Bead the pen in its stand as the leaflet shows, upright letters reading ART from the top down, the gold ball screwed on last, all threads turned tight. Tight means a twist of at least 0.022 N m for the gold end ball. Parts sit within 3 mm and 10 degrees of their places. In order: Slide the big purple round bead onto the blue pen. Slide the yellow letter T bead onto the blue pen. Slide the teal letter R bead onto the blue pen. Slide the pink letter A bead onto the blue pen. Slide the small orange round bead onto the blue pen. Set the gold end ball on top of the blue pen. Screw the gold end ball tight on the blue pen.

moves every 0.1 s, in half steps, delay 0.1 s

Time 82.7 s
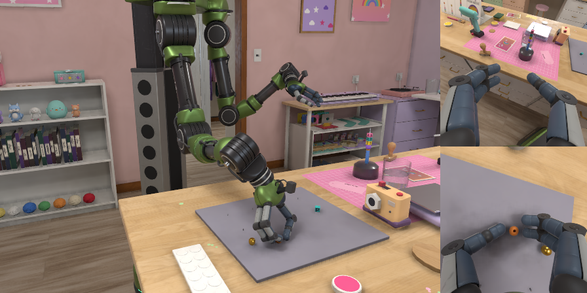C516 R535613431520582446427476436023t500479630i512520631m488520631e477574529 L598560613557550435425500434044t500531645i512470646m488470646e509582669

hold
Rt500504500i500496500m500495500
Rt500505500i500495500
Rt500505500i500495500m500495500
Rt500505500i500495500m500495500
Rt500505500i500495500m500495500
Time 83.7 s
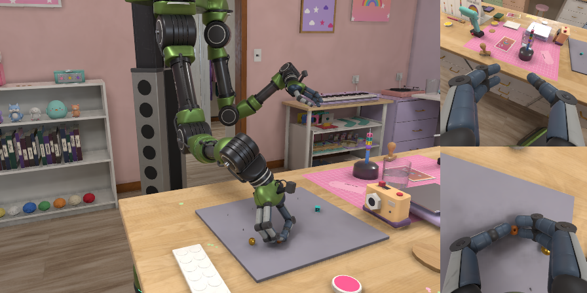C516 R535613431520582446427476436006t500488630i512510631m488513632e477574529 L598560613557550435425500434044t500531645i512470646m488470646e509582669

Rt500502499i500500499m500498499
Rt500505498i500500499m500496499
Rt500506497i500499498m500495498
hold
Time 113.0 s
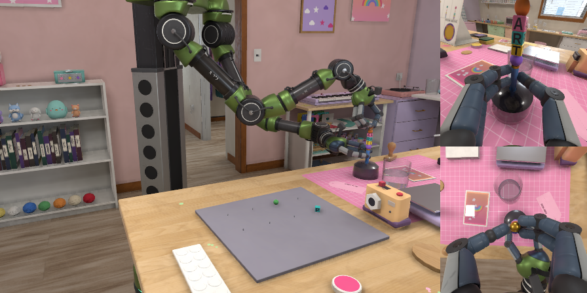C516 R632573547523589461415499447013t500485629i512515630m488515630e525558563 L630597548571514431430500428007t500514645i512489646m488490646e531573647

R496498502502382499500
R498498501502382499500
R497498499502382499500
R496496500503380501500i500499501
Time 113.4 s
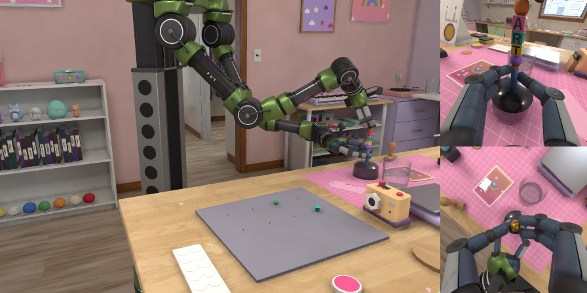C516 R632573547543589484468498405014t500485629i512515630m488516630e524558554 L630597548571514431431500428007t500514645i512489646m488490646e531573647

R496496500503402501500
R496494500504438500500m500499500
hold
R496496502i500500499
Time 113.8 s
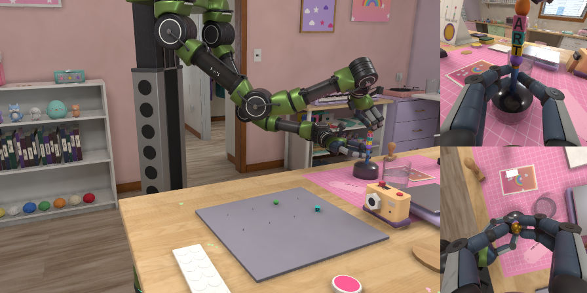C516 R632573548545589511525499403014t500485629i512515631m488516630e531549547 L630597548571514431431500428007t500514645i512489646m488490646e531573647

R496498502
hold
Rt500504500i500496500m500497500
R499500503499504503500m500496501
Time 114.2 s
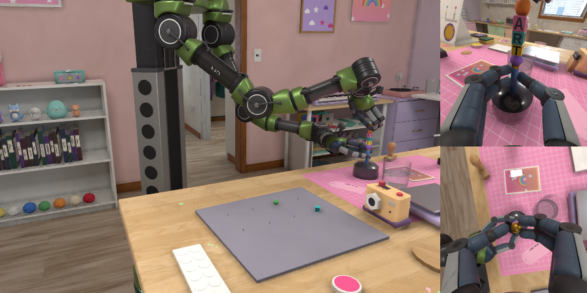C516 R631572548544589513529500404013t500485629i512515630m488515630e532548546 L630597548571514431431500428007t500514645i512489646m488490646e531573647

R499500503499512503500t500504501i500496501m500496501
R500502504499544503500t500499500i500501500m500501500
R499502503498578501500t500502499i500499499m500499499
R499502503498604501500t500503497i500498498m500498498
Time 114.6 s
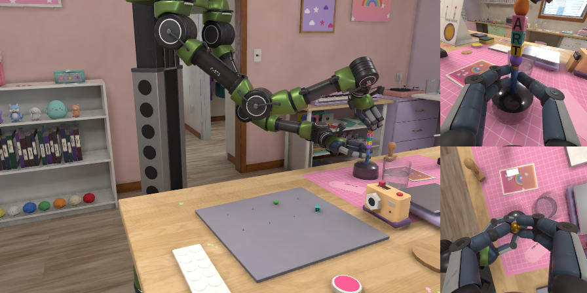C516 R632573548544590507515500401009t500487630i512513631m488513631e531549547 L630597548571514431431500428007t500514645i512489646m488490646e531573647

R499498503500614500500i500497499
R499498503501618497500
R501498502501618497500t500502499
R500498500498618496500
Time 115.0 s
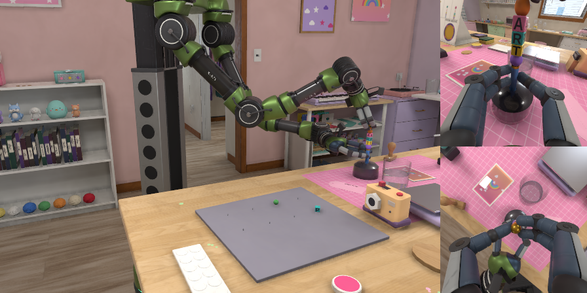C516 R632573547538590479452499412007t500488628i512512630m488513630e525557555 L630597548571514431431500428007t500514645i512489646m488490646e531573647

R500498500498618496500
R501498502498618496500
R501496502498612496500
R501496502498580496500
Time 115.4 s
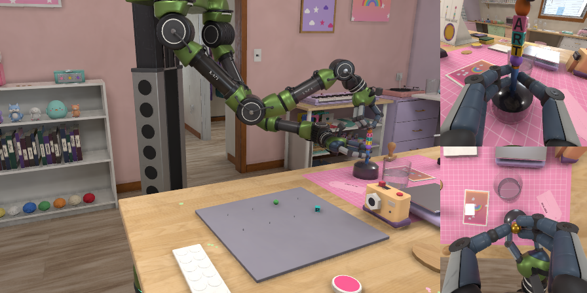C516 R632573546516590459408499462007t500488628i512512630m488513630e526557563 L630597548571514431431500428007t500514645i512489646m488490646e531573647

R499496503496544497500
hold
hold
Rt500501500i500499500
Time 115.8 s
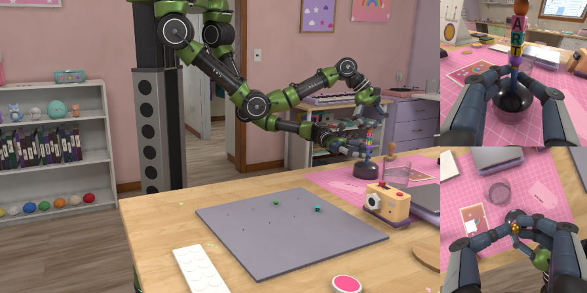C516 R632573546505589455401500488007t500488629i512512630m488513630e530553567 L630597548571514431431500428007t500514645i512489646m488490646e531573647

R497498499
R497498499m500499500
R496498497500496500500t500500499i500500499m500501500
R495498498499476498500t500499500i500501500m500502500
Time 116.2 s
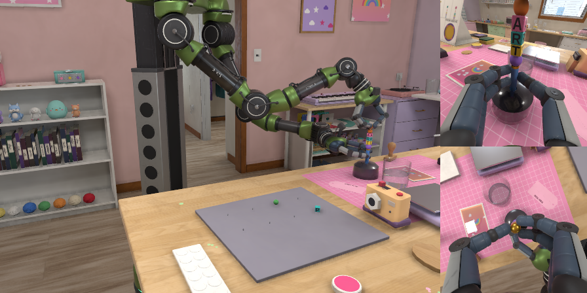C516 R632573546505589455401500488008t500487629i512512630m488513630e530553568 L630597548571514431431500428007t500514645i512489646m488490646e531573647

R496498500500440500500t500498500i500503500m500503500
R496498500500408500500i500502500
R496498500502390499500m500501500
R496498500502384499500
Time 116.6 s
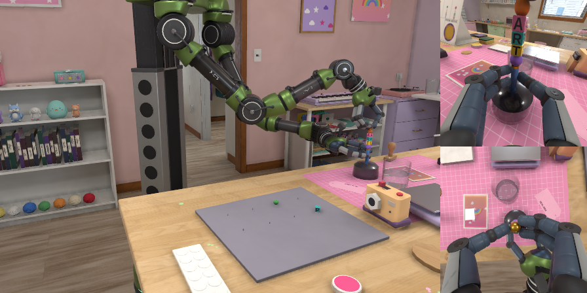C516 R632573546520589459411499454012t500486629i512515630m488515630e526557565 L630597548571514431430500428007t500514645i512489646m488490646e531573647

R498496501502382499500
R498496501502382499500
R498496501502382499500
R496496500504382498500 Lt500490496i500507497m500510496
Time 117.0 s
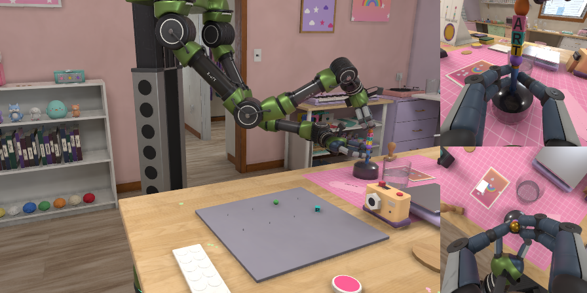C516 R632573547541589481460499409013t500485629i512515630m488515630e524558556 L630597548571514431431500428007t500514645i512489646m488490646e531573647

R496496500504380498500
R496496500504400500500
R496496502503438501500
R496496502
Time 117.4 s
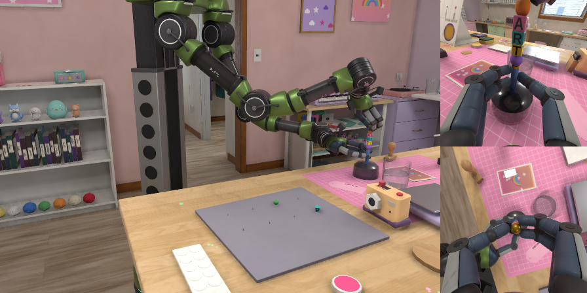C516 R632573548545589510522500402013t500485629i512515630m488515630e530550547 L630597548571514431431500428007t500514645i512489646m488490646e531573647

hold
hold
hold
R498498501500502500500t500504500i500496500m500496500
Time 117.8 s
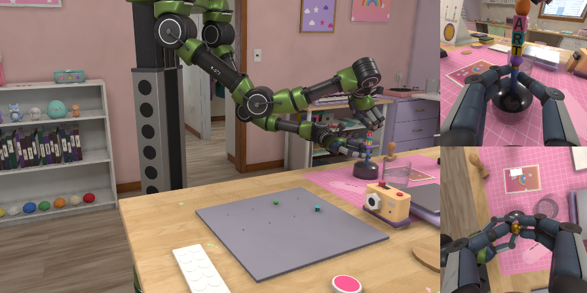C516 R631573548543589513528500404013t500485629i512515630m488515630e532547546 L630597548571514431431500428007t500514645i512489646m488490646e531573647

R501498502500510500500t500505500i500495500
R501498502498542501500m500495500
R499500503498578501500t500500499i500500499m500500499
R499500503500604500500t500502498i500499499m500498499
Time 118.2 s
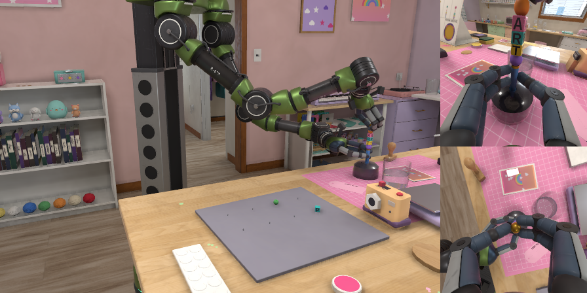C516 R632573548544589507515500401008t500488630i512513631m488513631e531549547 L630597548571514431431500428007t500514645i512489646m488490646e531573647

R499498503499614498500i500498498m500498498
R499498503499616498500t500503498
R501498502499618498500
R501498502498618496500
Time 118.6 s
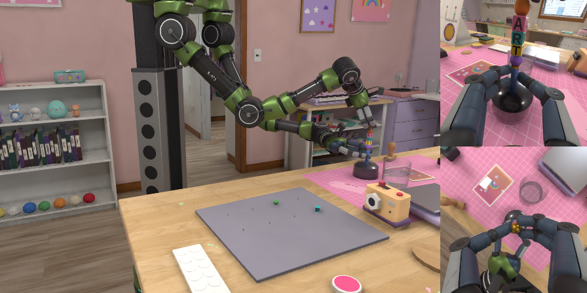C516 R632573547538590478452499412008t500488629i512513630m488513630e525557555 L630597548571514431431500428007t500514645i512489646m488490646e531573647

R501496502498618496500
R500496500498618496500
R500496500498612496500
R501496502498580496500
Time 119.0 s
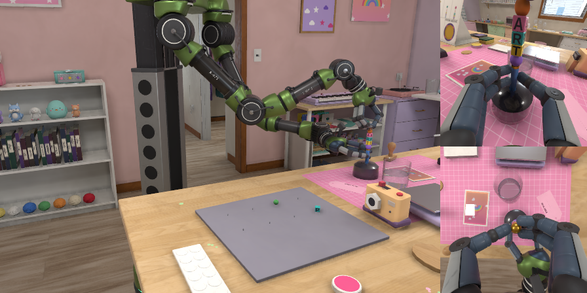C516 R632573546516590459407499462007t500488628i512513630m488513630e526557563 L630597548571514431431500428007t500514645i512489646m488490646e531573647

hold
R498496501497516499500
hold
hold
